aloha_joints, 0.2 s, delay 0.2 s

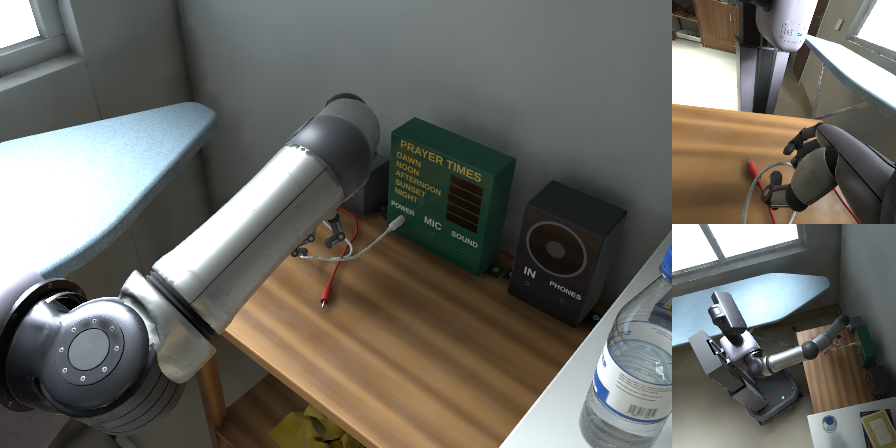R joints 114 25 37 66 152 99 81, 458 -190 834, -32 -40 -86, -61 78 -14, 15, tips 14 20 90, 14 58 90, 5 37 62, -8 34 56. Torso joints 645. Base. Camera -206 -471 1473, 73 28 -63, 34 -94 -1
[1.986, 0.444, 0.639, 1.145, 2.654, 1.721, 1.412, 0.19, 0.014, 0.020, 0.090, 0.014, 0.058, 0.090, 0.005, 0.037, 0.062, -0.008, 0.034, 0.056, 0.645, 0.000, 0.000, 0.000]

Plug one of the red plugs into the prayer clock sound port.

[2.028, 0.546, 0.590, 1.287, 2.600, 1.653, 1.409, 0.11, 0.015, 0.025, 0.089, 0.016, 0.052, 0.090, 0.005, 0.037, 0.061, -0.008, 0.033, 0.055, 0.644, 0.000, 0.000, 0.000]
